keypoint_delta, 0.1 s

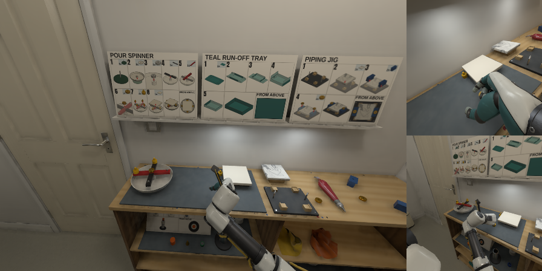R 72 532 541, -47 67 58, 80 5 60, 25, tips 15 19 124, 15 75 126, 6 44 74, -10 40 66, -21 39 60. Base. Head -38 24. Camera 618, 1 44 90, 100 -2 0

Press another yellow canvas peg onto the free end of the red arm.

R520529486519484537517480523t500499500i500500499m500500500r500500500l500500500 B500500500
